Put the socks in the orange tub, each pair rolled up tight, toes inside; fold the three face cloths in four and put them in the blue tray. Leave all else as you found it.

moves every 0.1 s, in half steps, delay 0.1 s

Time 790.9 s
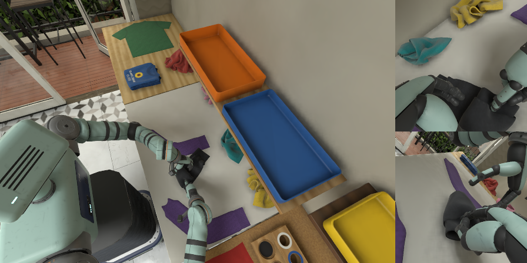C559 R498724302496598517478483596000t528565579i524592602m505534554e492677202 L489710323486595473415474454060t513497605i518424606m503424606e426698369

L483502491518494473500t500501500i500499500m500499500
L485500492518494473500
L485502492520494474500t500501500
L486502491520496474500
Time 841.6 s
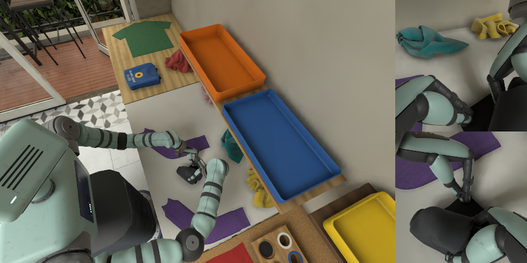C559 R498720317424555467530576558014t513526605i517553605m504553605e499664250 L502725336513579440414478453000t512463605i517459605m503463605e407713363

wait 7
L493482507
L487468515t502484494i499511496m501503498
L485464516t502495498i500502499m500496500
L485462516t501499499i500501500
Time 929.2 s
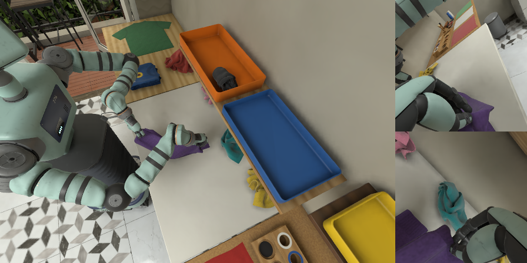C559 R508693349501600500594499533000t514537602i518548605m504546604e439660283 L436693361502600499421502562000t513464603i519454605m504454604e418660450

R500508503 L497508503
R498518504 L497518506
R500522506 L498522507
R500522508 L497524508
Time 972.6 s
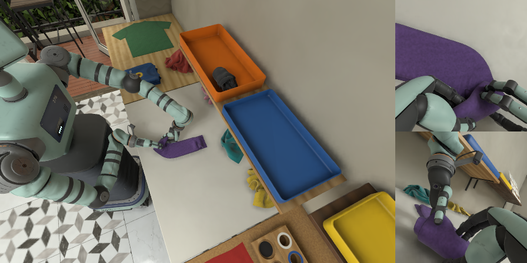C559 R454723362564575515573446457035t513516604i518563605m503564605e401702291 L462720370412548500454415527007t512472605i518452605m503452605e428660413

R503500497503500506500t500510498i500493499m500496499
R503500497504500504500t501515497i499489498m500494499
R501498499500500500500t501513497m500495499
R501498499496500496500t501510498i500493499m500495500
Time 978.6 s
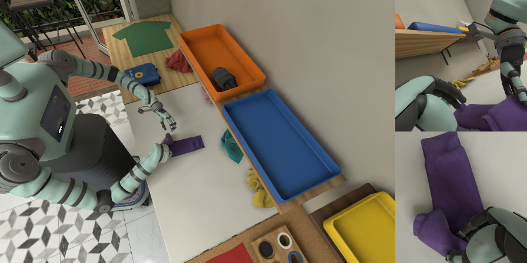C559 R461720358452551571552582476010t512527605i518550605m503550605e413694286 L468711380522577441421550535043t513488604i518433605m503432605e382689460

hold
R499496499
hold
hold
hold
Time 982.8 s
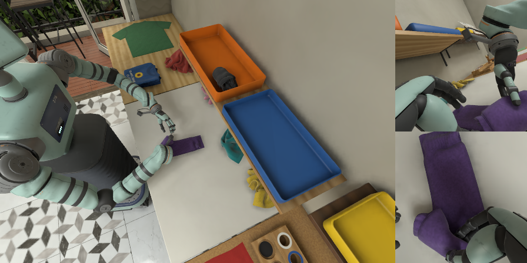C559 R462720358449548572549584478010t512527605i518550605m503550605e414693286 L466712378524576440422552535046t513490604i518432605m503431605e381691458

L483510475497500494500m500498500
L484510477499500496500
L488512481497500494500
L491512484496500493500
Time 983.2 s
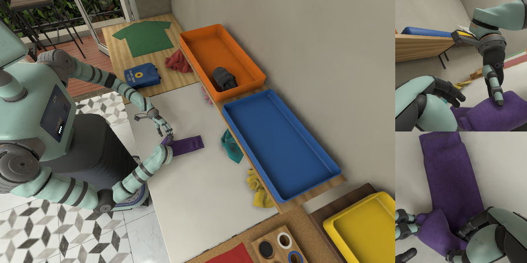C559 R461720358449548572549584478010t512527605i518550605m503550605e414693286 L463715372527574439424555534049t513491604i518429605m503429605e377695454

L494514487497500494500
L495514488497500494500i500501500m500501500
L496512490500500497500
L500510494503500503500
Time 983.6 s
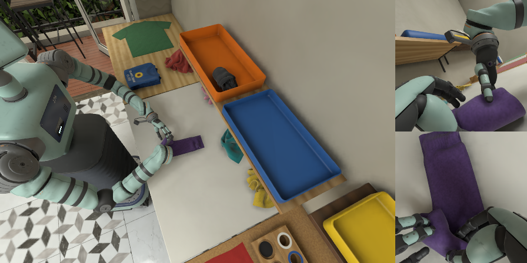C559 R462720358449548572549584478010t512527605i518550605m503550605e414693286 L462718370530572437426559532049t513491604i518430605m503430605e376697452

L500508497504500507500
L500508497504500507500t500499500i500501500
L500508497503500506500m500501500
L500506497503500506500t500497500i500503500m500503500
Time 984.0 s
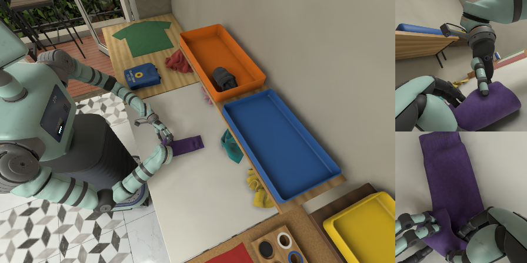C559 R462720358449548572549584478010t512527605i518550605m503550605e414693286 L463721369527575439424555534049t513491604i518430605m503430605e377697450

L503504497503500506500t500496500m500501500
L504502496501500504500t500491500i499505500m500503500
L504500496501500504500t501487498i499509499m500505499
L504500496501500504500t501488498
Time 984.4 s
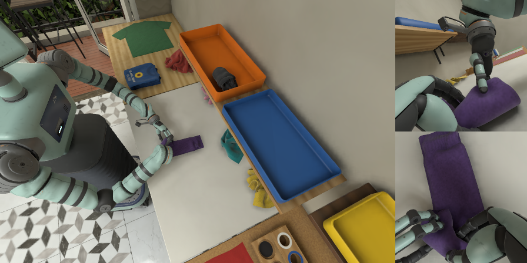C559 R461720358449548572549584478011t513527605i518550606m503550605e414693286 L464723368524576440422552534039t513485604i518434605m503433605e378698449

L503500497503500503500t501487498i500510499m500507499
L503500497t500489498i500509499m500506499
L504500499500500497500t500491498i500508499m500506499
L503500497497500494500t500492498i500507498m500505499
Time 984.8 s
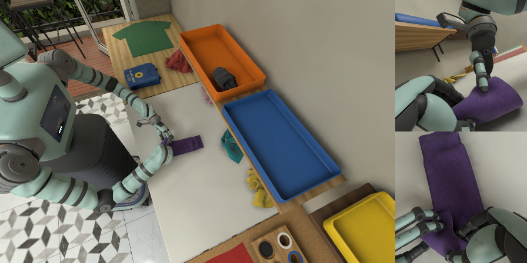C559 R461720358449548572549585478011t513527605i518551606m503550605e414693286 L465723368522577441421550535017t514471602i517444604m504440604e380698448

L503498497496500493500i500507499m500505500
L503498497496500490500t500494499
L503498497496500490500i500507499m500503500
L501498499496500490500t500493498i500507498m500504499
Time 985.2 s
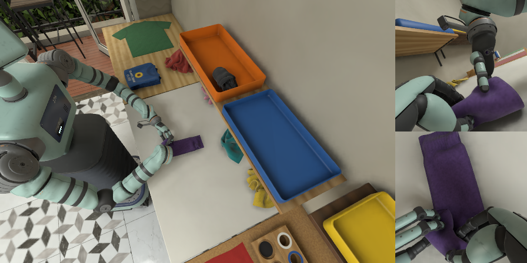C559 R462720358449548572549585478011t513527605i518551606m503550605e414693286 L466723367527574439424556534010t514469602i518447604m504445604e381697449

L500498497496500490500t500492498i500508498
L503498497495500491500m500504500
L501500499497500494500
Lt500491497i499508498m500504499
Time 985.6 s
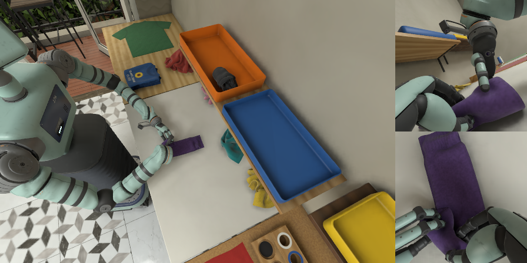C559 R462720358449548572549584478011t513527605i518552606m503550605e414693286 L467723367532570436428562532009t514468602i518448604m503447604e383695450

Li499509498
Lt500490497m500504499
Li500509497
Li500509497m500504499
Lt500489496i500510496m500505498
Li499510497
hold
Li499509497
hold
Lt500490497m501504499
Lt500491497i500508497
hold
Lt500492498i500507498m500503499
Lt500494498i500506498
R497496500i500497499m501500500
Rt500502499i500498499m500501500 Lt500495499m500502499
R497494500t500497499i500502499m500505500 Li499505499
Rt500500499i499499499m500501500
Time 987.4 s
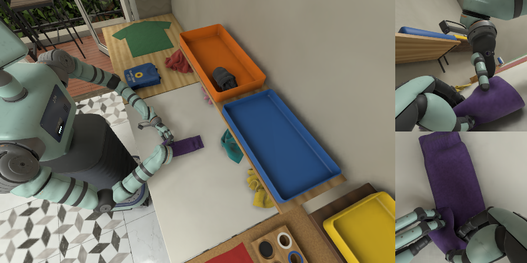C559 R461720358449548572549584478011t513527605i518552606m504550605e414693286 L467724367532570436428562532008t514470603i518449605m504449605e383695451

R496494501t500495499i499503499m500506500 Lt499495499
R494494500t500497500i499501500m500502500 Lt499497499i500504499
R495492486t499493500i500505500m500506500 Lt499498499
R496490469t500498500i500502500m500502500 Lt499499500i500503500m500501500
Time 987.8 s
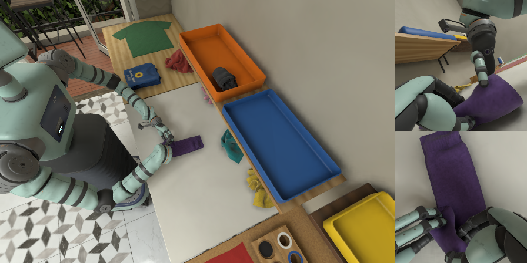C559 R461719358449548572549584478019t513524604i517556605m503555605e414693286 L467724367532570436428562532009t513470604i517449605m504449605e383695451

R495490459t500496500i500506499m500505500
R493490457t500499500i500501500m500502500 Lt500499500i500502499
R503490462500494492500t500497500i500502500m500504500 L500492494504496510500i500502499
R520486471500488479500m500502500e497500494 L500488494509492522500e460548436
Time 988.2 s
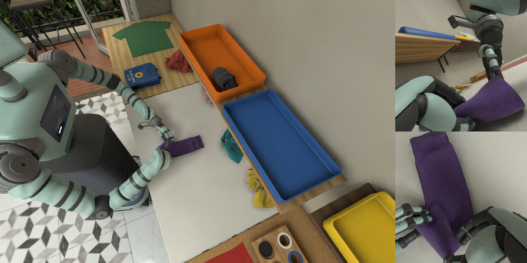C559 R460717351450548572549584478027t513520604i517561605m503559605e412693280 L467724367532570436428562532010t513472605i517449606m503449605e383695451

R529484479498484472500t500497500i500502500m500503500 L501488499511490530500
R531486480497482470500i500501500m500501500 L503490500513488532500
R531486480497482470500t500498500i500502500m500502500 L503490500513486532500
R531486480499484469500 L504490502511486533500
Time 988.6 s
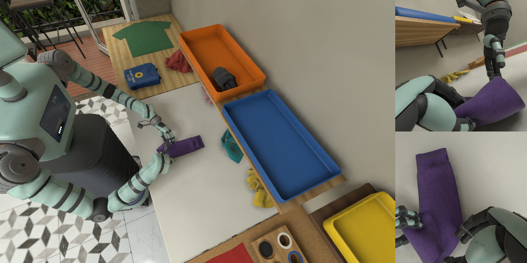C559 R466715345452558566566573484032t513517604i517562605m503562605e412693278 L467722366521580444415544530011t513472605i518449605m504449605e377703438

R531486480499484469500t500498500i500502500m500502500 L504488499510488532500
R529486482497484470500 L504490499510488532500
R528484480499484469500t500498500 L504490499508486533500t500498500
R528484480499484469500i500501500m500501500 L503492500508488533500
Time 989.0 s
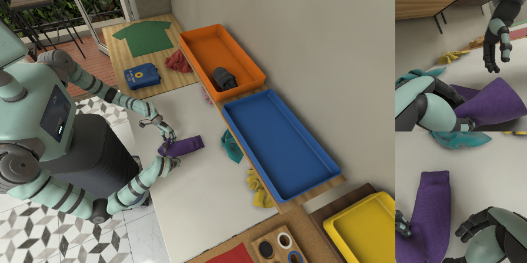C559 R473713340458569559582556492035t512516604i517564605m503564605e412692277 L468721367505587452405519524011t513472605i518449605m504449605e382703431

R527490491499490469500 L503492500508488533500
R522496507501496469500t500499500i500501500m500501500 L504492499506488533500e548476497
R519500515503498468500 L504492499506488533500m500501500e552472501
R519500521504500469500t500499500m500501500 L504494502504488534500
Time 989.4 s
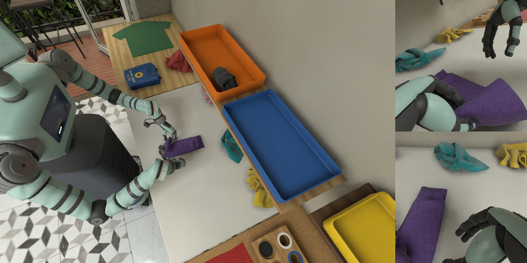C559 R480712338471578555594535499037t512514604i517565605m503565605e410693276 L469720366487589456401493515011t512473605i518449605m504449605e391700428

R519500521504502469500 L504496502503488533500e544474492
R519500518504502469500i500501500 L503494500503488533500e548468502
R519500518503500470500 L504496502501490534500
R519500518503500470500t501499500 L504498502501492534500
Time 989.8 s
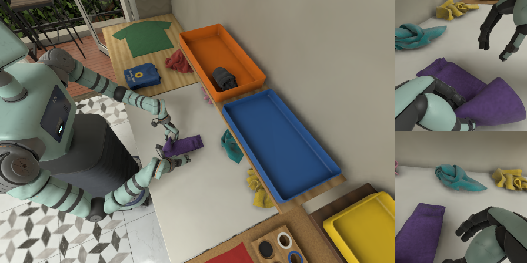C559 R485712342490581557599512500039t512514604i517565605m503566605e406697279 L469719366469584456405468505011t512473605i518449605m504449606e401694427

R519500518503500468500 L506498500500494533500
R519500518503500468500i500501500m500501500 L506500500500498533500
R519502518504500469500 L503500500500500533500e543460488
R519502518504500469500t500499500 L503498500500500533500e544452492
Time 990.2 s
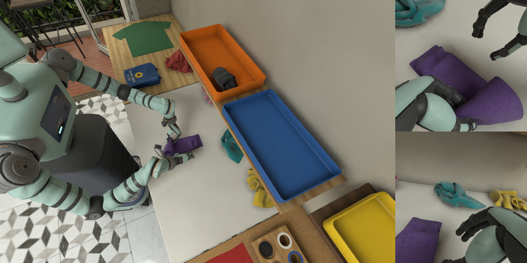C559 R491713346509581559599489500040t513513604i517566605m503566605e403699281 L470719367450574455417445501011t512473605i518449605m504449606e409688424

R519500518504502469500 L506500503501500534500
R520502517504502469500 L504500502501500534500
R514502512504500478500 L503500500501500531500
L503500500501500531500
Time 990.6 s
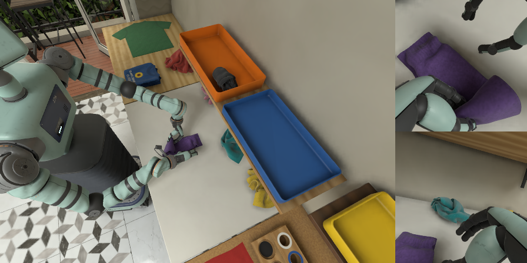C559 R496714350527575561594466499041t513512604i518566605m503566605e400701285 L471720367432559456434425501011t512473605i518449605m504449606e418678420

L500498500500500521500
L497496500500500508500
hold
hold
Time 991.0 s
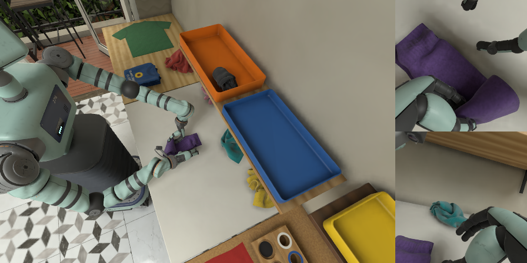C559 R497714350530573561593462499041t513512604i518566605m503566605e400701285 L471720366424547456447415501011t512473605i518449605m504449606e423670413

hold
R499496501
hold
L494496503
hold
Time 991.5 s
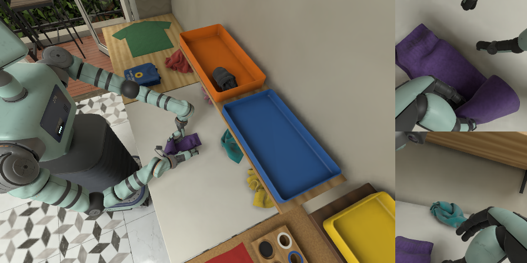C559 R497714350530573561593462499041t513512604i518566605m503566605e400701285 L471720367424547456447415501011t512473605i518449605m504449606e423670413

hold
hold
hold
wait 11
R475488493496502496500t500497500i500503500m500503500
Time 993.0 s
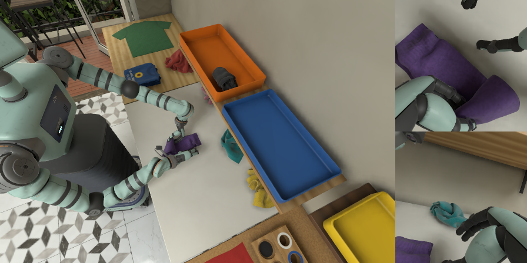C559 R497714350530573561593462499041t513512604i518566605m503566605e400701285 L471720367424547456447415501011t512473605i518449605m504449606e423671414

R451478488493504493500
R441476486492504491500t500495500i500505500m500505500
R444476486491504490500t500498500i500502500m500502500 L496496501
R445478485492504491500t500494500i500505500m500505500
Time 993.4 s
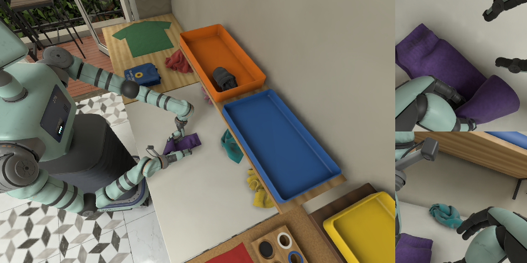C559 R488710348536574557590457499049t513509604i518570605m503570605e391705285 L471719367424547456447415501011t512473605i518449605m504449606e423671414

R445482488492502491500
R449494498492502494500e456510497
R451508509494504497500t500499500e463508495
R453516513494504497500e468506494
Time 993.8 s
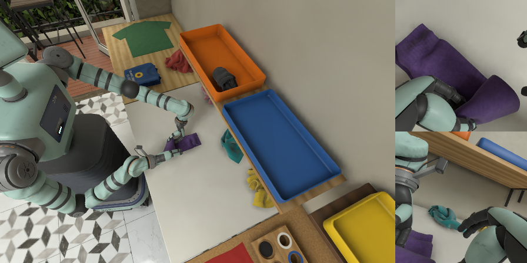C559 R477708346541576551588452499057t513504604i518574605m503574605e380708284 L471720367424547456447415501011t512473605i518449605m504449606e423671414

R453518513493502498500e468504494
R454518512493502498500e469502496
R457516512494504497500e472500496
R472516514496502496500e483500496
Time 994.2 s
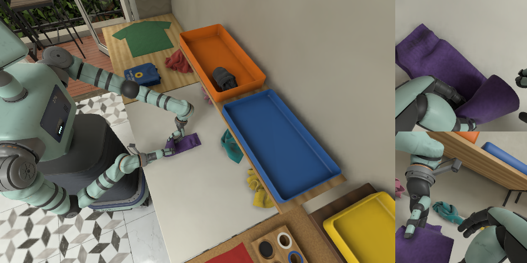C559 R467713348544577546587451499057t513504604i518574605m503574605e372709283 L471720367424547456447415501011t512473605i518449605m504449606e423671414

R489516515498500491500e494500500
R499518514499500490500e498502504
R501516513500500492500e500502506
R500512508500500497500
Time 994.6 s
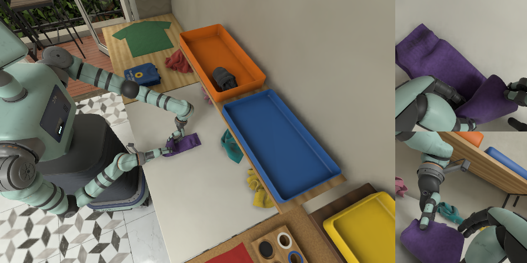C559 R465717351549575544584446499057t513504604i518574605m503574605e369709284 L471720367424547456447415501011t512473605i518449605m504449606e423671414

R500510503501498504500t500501500i500499500m500499500
R501508501501498507500
R501508501500500508500t500502500m501500500
R501508501500500508500t500501500i500499500m500499500
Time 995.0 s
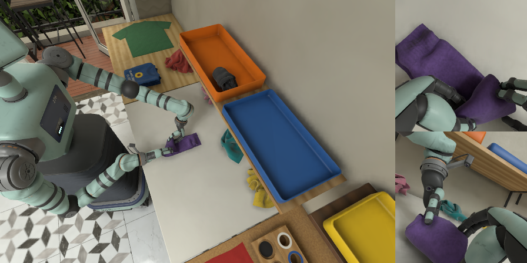C559 R466720352547576545585448499056t513505604i518574605m503574605e370709283 L471720367424547456447415501011t512473605i518449605m504449606e423671414

R503508503500500506500t500503500i500497500m500497500
R503506503500500506500t500505500m500499500
R503502500t500510500i500494500m500497500
R504498499t501516499i500490500m500495500
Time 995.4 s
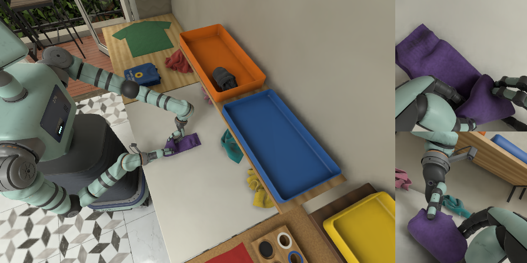C559 R466722352543578545588452499050t513509604i518571605m503572605e372709284 L471720367424547456447415501011t513473605i518449605m504449606e423671414

R506498500500500503500t501517498i500489499m500493499
R504500502t501515498i500489499m500492499
R503500500t500511498i500490499m500492499
R503500500500500503500t500506499
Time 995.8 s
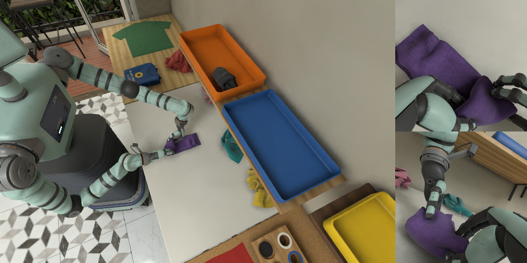C559 R468723352542579545589454499023t514526603i518559604m503564604e373709284 L471720367424547456447415501011t513473605i518449605m504449606e423671414

R504500499t500502500m500495500
R504500499500500497500t500499501i500498500
R503498500500500492500m500497500
R501498501501500489500
